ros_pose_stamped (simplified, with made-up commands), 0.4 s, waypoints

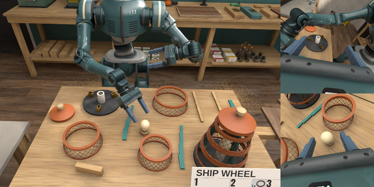R 642 118 110, 49 55 -68, 75 -66 0, 70. L 426 161 282, -9 -95 -30, -99 7 8, 110. Base. Camera 1286 109 766, -77 1 -63, -1 100 2
right_pose: {position: {x: 0.6419, y: 0.1183, z: 0.1104}, orientation: {x: -0.835, y: -0.378, z: -0.366, w: 0.163}}
right_gripper: {position: 0.0700}
left_pose: {position: {x: 0.4257, y: 0.1607, z: 0.2825}, orientation: {x: 0.566, y: -0.575, z: 0.379, w: 0.453}}
left_gripper: {position: 0.1100}
base: {forward: 0.0000, left: 0.0000, turn_left: 0.000}

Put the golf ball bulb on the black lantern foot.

right_pose: {position: {x: 0.6575, y: 0.1453, z: 0.0532}, orientation: {x: -0.836, y: -0.377, z: -0.362, w: 0.164}}
left_pose: {position: {x: 0.4256, y: 0.1609, z: 0.2824}, orientation: {x: 0.566, y: -0.575, z: 0.379, w: 0.453}}
base: {forward: -0.0002, left: 0.0003, turn_left: 0.000}
